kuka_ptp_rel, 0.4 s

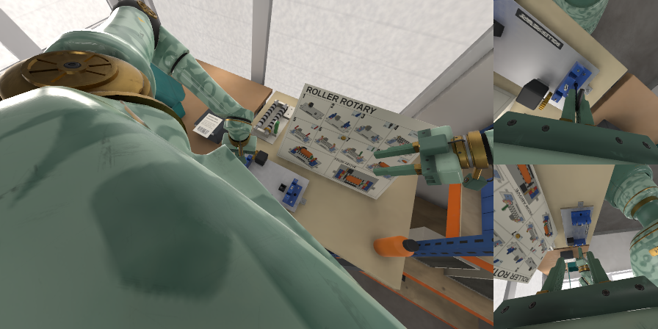R joints 64 18 -59 78 -117 107 78, 446 -2 289, -33 57 -75, -87 -50 0, 41. L joints 76 68 -125 122 -145 65 -86, 262 326 81, -1 2 -100, -68 73 2, 5. Torso joints 494. Base. Head 50 62. Camera 65 50 663, 30 36 -88, 77 -64 0

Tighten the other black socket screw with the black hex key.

L: PTP_REL {A1 0.66, A2 -0.18, A3 -0.87, A4 0.05, A5 -0.29, A6 -0.18, A7 -15.26}
L: GRIP(0.0)
